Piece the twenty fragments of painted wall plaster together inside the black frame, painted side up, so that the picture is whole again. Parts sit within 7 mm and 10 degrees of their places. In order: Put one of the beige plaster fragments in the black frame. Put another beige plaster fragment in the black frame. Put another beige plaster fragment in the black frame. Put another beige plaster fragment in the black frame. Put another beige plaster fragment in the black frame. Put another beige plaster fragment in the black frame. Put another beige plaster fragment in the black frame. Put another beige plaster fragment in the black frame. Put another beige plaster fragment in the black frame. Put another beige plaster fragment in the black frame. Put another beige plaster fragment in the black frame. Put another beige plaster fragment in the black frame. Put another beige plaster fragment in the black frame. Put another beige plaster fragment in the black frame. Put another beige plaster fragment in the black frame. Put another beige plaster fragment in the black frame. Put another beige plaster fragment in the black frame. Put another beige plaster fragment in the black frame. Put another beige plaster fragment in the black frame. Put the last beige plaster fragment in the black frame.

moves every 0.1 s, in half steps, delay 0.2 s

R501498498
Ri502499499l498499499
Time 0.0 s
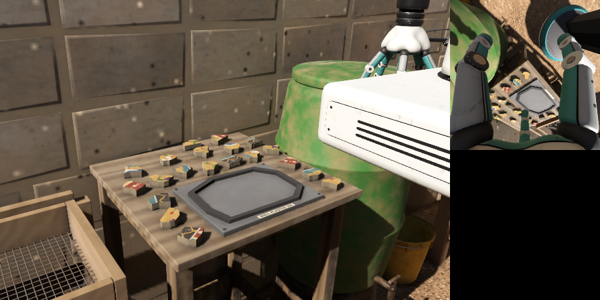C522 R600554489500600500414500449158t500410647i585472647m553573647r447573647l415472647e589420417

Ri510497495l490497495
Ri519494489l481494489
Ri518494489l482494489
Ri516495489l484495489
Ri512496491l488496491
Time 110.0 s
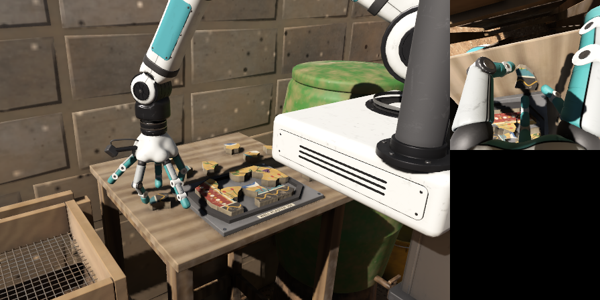C522 R455613463500600500551500586066t500459647i612463629m524533647r476533647l389464631e507466439

R502508501
hold
hold
hold
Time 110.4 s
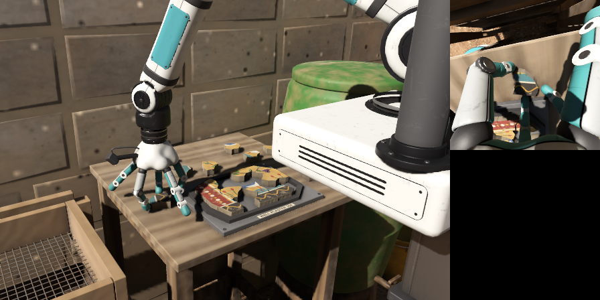C522 R455616463500600500551500586066t500459647i612463629m524533647r476533647l389464631e506468440

Rt500504500m498497500r502497500l498499498
Rt500507500m496494500r504494500
Rt500510500m494492500r506492500
Rt500511500m493491500r507491500
Rm493490500r507490500
R503498499t500503498i499500501m499498498r502498498l499500499
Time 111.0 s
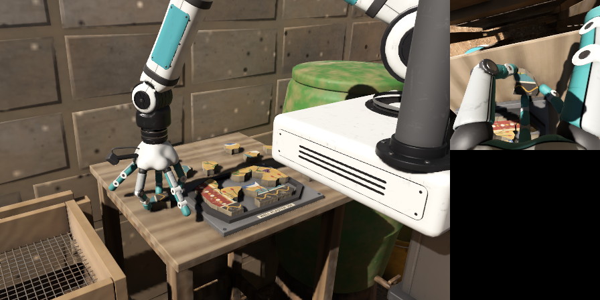C522 R455616463500600500551500586053t500466647i612463629m520528647r480528647l389464631e506467440

Rt500503497i495502504m499498497r502498497l501500501
Ri494502505l503501502
R503484499i494502505l503501502
R503458499i495502504m498498499l502501502
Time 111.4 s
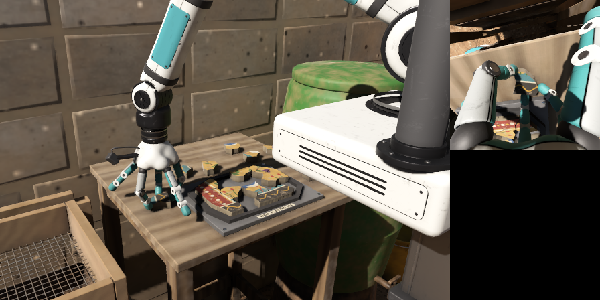C522 R455616463500600500551500586052t500466647i610464632m520527647r480527647l390464632e506468440

R517446499500510500500i495501504l505502504
R544452495500528500500
R575468491500550500500i497501502l503500502
R600484489500568500500l502500501
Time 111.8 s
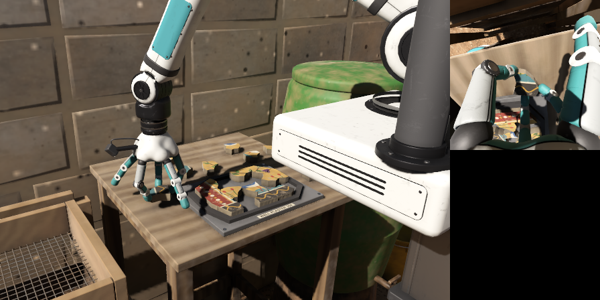C522 R457608462500600500556500583052t500466646i604466637m520527646r480528646l394466635e512460438

R616494487500578500500
R618498486500582500500m497498499l502501501
R618498486501582498500
R618498486499582497500
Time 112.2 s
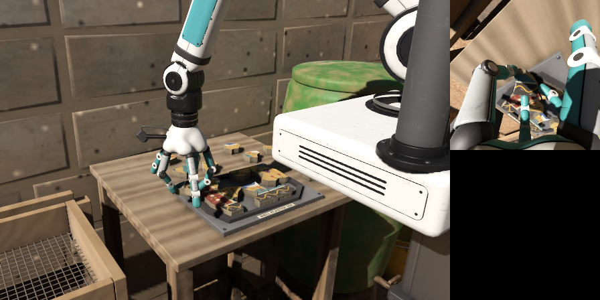C522 R479605460499600500590501545052t500466646i601467638m520528646r480528646l397466637e522451438

R607500487498574499500
R586504488500560500500
R555506493501538498500
R524502497501516498500
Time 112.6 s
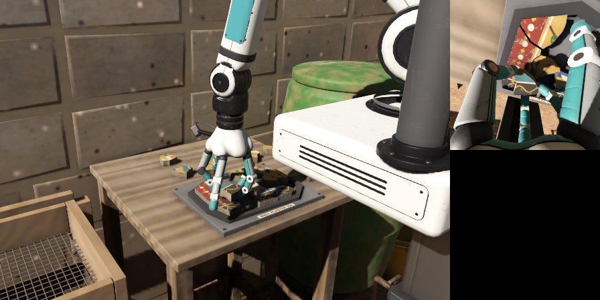C522 R503606457499600499599501488052t500466646i601467638m520528646r480528646l399467638e530446439

hold
R503498499
hold
R504502501500498500500
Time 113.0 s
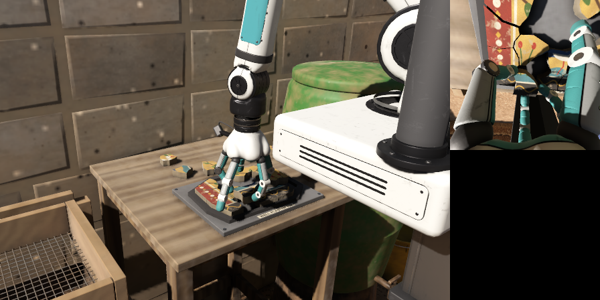C522 R507606456500600500597500476052t500466646i601467638m520528646r480528646l399467638e530446440

R501506503500496500500
R501510503
R501510503
R502508501
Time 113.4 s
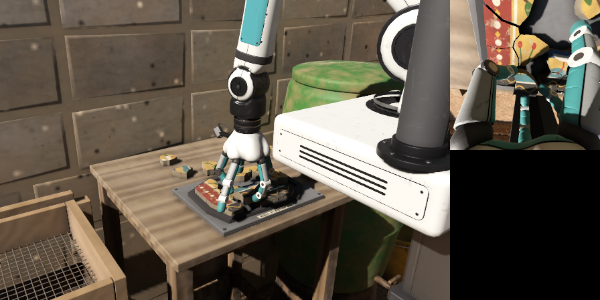C522 R507608456500600500598500478052t500466646i601467638m520528646r480528646l399467638e529447441

R502506501
hold
hold
hold
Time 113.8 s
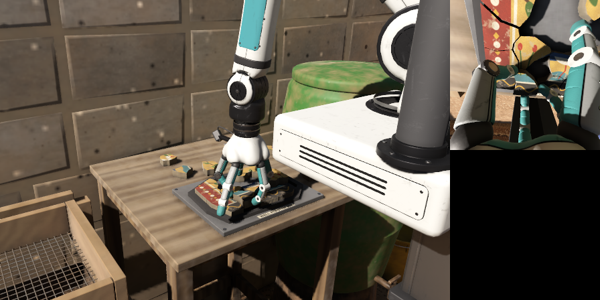C522 R507610456500600500598500478052t500467646i601467638m520528646r480528646l399467638e528448442

R503500499t500502500m499499500r501499500
Rt500501500m500500501r501500500
R502500501t500499500m500501500r500501500
Rm500501500r499501500
R503496499t500498499m501501499
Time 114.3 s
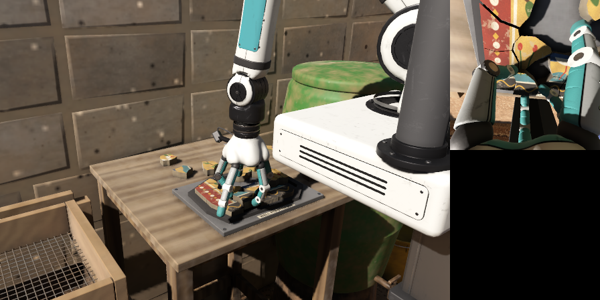C522 R507610456500600500598500478054t500466647i601467638m521529647r479528647l399467638e527448442

R503492499t500498500i501500499m501501500r499501500l499500499
R503486499t500497500i506498495m502501500l494498496
R501480504i509497494m501501500r499501500l492497494
R494482525500496500500m501501500l492497494
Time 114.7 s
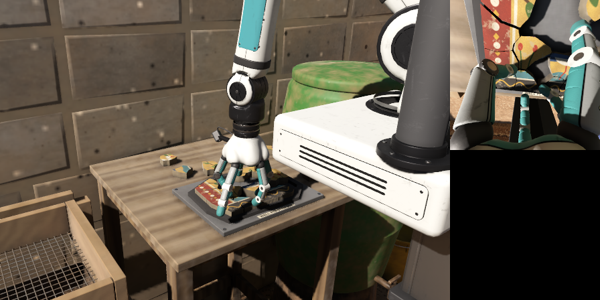C522 R507609456500600500598500478057t500464646i602467638m521530647r478530647l398467638e528447441

R484488549500494500500i506498495l494498495
R473494577500490500500i503499497
R464496598500488500500
R461498605500486500500l499500499
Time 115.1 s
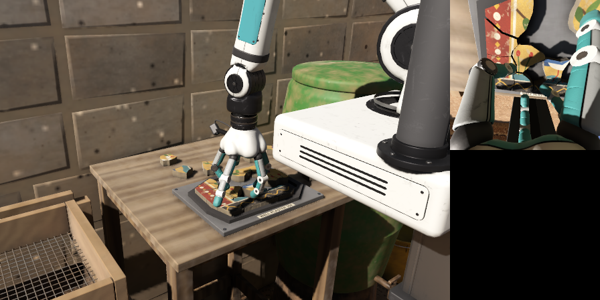C522 R504606464500600500598500481059t500462646i611464631m522530647r478530647l389464631e530448445

R461498607500486500500
R461498605502486501500i501500499
R461498605502488501500
R461498605502488501500
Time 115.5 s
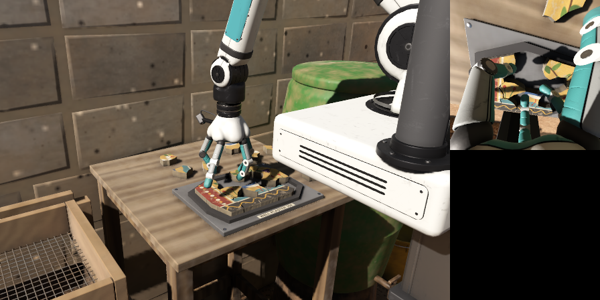C522 R495606487501600499600499492059t500462646i612464630m522531647r478530647l388464630e529454454

R463500601501486503500
R470512585501488503500
R478522562502492501500
R489516532
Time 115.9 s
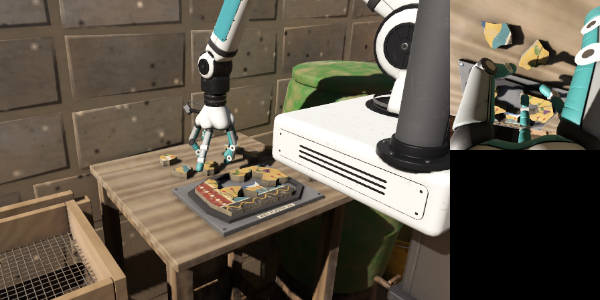C522 R487606509500600499600500502059t500462646i613464629m522531647r478530647l388464630e527464464

R497504510
hold
hold
R502516501t500501500m499499500r501499500
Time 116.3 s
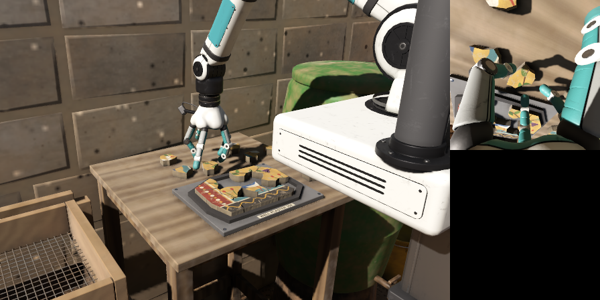C522 R485609516500600500600500504059t500462646i613464629m522531647r478530647l388464630e526467466

R504532501t500502499i500500501m498498499r502497499
R504532499t500509497i498500502m495493497r506493497l503501503
R503520499t500501500i500500501m500499500r501499500l499500500
R503508499t500506499i497501503m497496499r503495499l502501502
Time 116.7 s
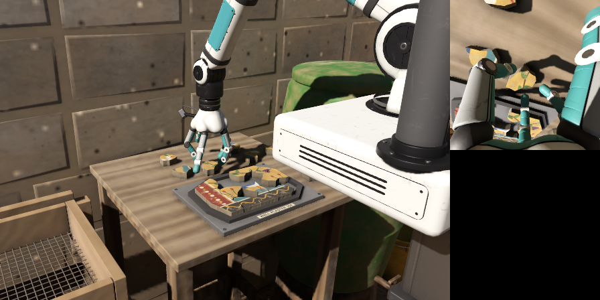C522 R485614516500600500600500504056t500464646i613464629m521529646r479529646l388464630e525471468

Rt500497502i500500499m502502502r498503501l499499499
Rt500497501l499499498
Ri503499497
Rt500501500m499499500r501499500
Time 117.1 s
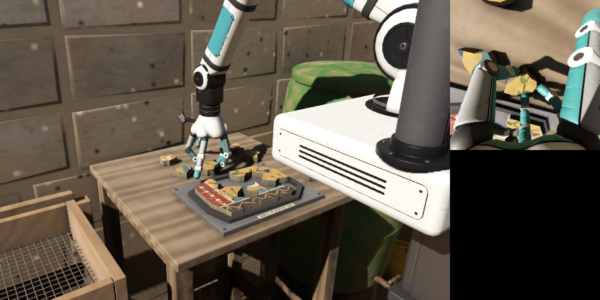C522 R485616516500600500600500504050t500467646i610464632m520527646r481526646l390464632e524472468

Rt500506501m497496500r503495501
Rt500509501i503499497m495493500r505493501
Rt500511500m493491500r506491500
Rt500511500m493490500r507490500l496499496
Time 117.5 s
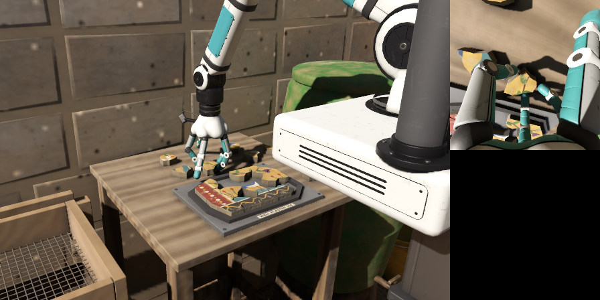C522 R485616516500600500600500504048t500468647i611464631m519526647r481526647l391464633e524472468

Rt500503498i502499498m499498498r502498498
Rt500504497i499500500m498497497r502497497l498500499
Ri498500502l500501500
R502494501i498501502l501500501
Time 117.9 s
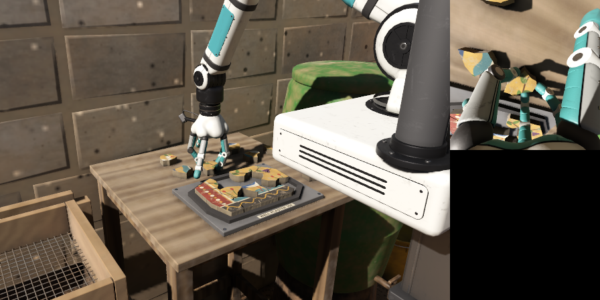C522 R485616516500600500600500504040t500472648i611464631m517523648r484522648l391465633e524472468

R503472499i499500501l502500502
R503452499500496500500m498497499l504501503
R504448495500476500500l502501501
R507456492498454499500i499501501l502501501
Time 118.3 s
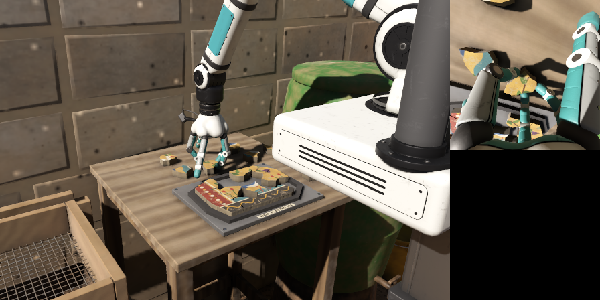C522 R485612516500600500600500504040t500472647i608465634m517523647r483523647l392465634e526468467

R509474486498432499500l503501502
R509490484500414500500
R510498482500404500500
R510498482500404500500
